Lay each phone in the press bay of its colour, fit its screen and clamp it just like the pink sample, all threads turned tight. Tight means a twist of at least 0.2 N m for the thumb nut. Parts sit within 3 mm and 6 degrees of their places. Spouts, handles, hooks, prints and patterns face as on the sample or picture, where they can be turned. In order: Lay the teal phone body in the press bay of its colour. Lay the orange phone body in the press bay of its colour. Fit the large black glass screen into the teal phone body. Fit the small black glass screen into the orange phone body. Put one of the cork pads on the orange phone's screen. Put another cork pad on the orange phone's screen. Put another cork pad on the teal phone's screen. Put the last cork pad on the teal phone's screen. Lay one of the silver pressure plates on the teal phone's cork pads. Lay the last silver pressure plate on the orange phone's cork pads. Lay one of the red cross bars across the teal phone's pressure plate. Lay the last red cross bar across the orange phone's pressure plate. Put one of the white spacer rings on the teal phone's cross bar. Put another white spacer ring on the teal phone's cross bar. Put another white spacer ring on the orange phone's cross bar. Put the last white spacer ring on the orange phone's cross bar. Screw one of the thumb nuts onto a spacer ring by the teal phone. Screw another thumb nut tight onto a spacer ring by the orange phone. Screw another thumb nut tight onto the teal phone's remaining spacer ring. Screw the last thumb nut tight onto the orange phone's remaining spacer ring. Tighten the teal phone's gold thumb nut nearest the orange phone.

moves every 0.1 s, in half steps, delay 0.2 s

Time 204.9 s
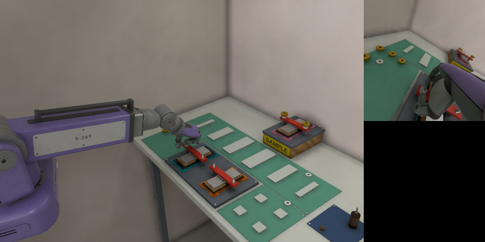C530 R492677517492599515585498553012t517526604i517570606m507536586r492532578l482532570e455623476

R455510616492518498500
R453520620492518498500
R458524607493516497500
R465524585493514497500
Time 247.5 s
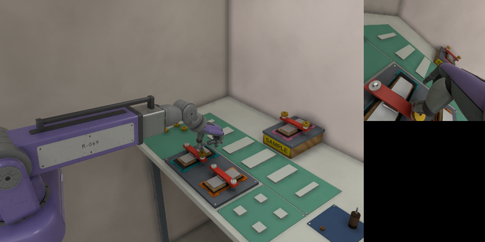C530 R516674501500600500584500554025t523518622i515578623m506536587r491531578l482532570e474620468

R497500466t489495501
R485500469t490490502
R475500481t493487502
R470500491t497486502
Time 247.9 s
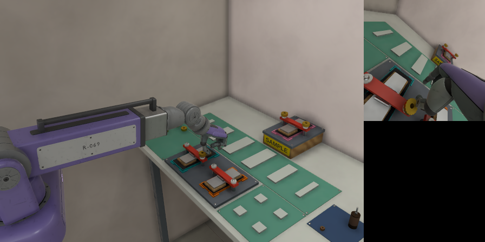C530 R517674496500600500584500554016t514526620i515578623m506536587r491531578l482532570e476619464

R471500503t501488501
R476500514t504493500
R486500522t505497500
R495498525t505503500
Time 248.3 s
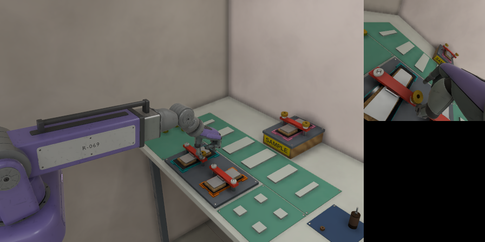C530 R512674495500600500584500555031t509511622i515578623m506536587r491531578l482532570e471620462

R507498524t505506500
R518498519t503507500
R528500510t501507499
R531500499t499508499
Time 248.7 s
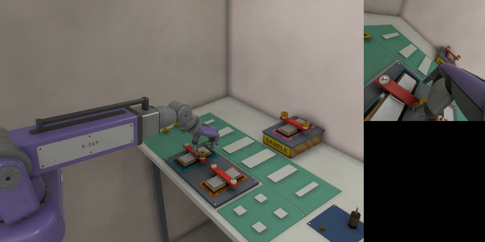C530 R511674500500600500584500555032t516510622i515578623m506536587r491531578l482532570e470620466

R529498486t497508499
R524498475t494506499
R512500468t491503499
R501500466t489497500
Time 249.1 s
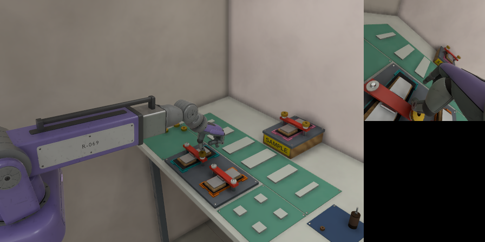C530 R517674501500600500584500554022t523520621i515578623m506536587r491531578l482532570e475620468

R488500467t490492501
R479500476t493489502
R471500488t496488502
R468500499t500489501
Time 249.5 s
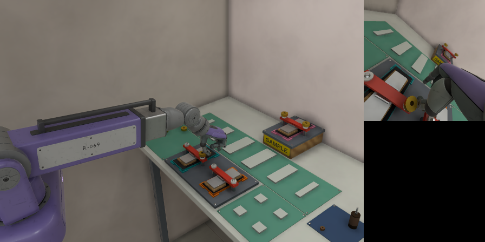C530 R517674495500600500584500554017t512525620i515578623m506536587r491531578l482532570e476620463

R473500510t503492501
R482500519t506496501
R492498524t507499500
R503498527t507502500
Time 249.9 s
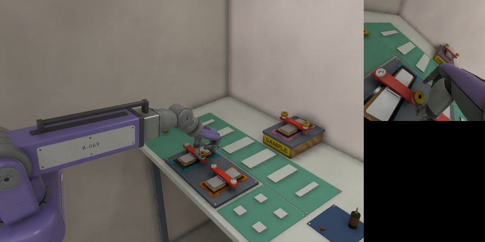C530 R511674496500600500584500555031t509511622i515578623m506536587r491531578l482532570e470620463

R517500522t507505499
R526500514t504507499
R530498502t501507498
R529498493t498505499
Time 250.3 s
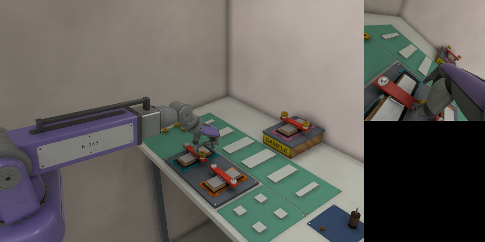C530 R513674502500600500584500555030t519512622i515578623m506536587r491531578l482532570e472620468

R519498490t495504499
R509498492t492503499
Rt491501500
Rt491499500
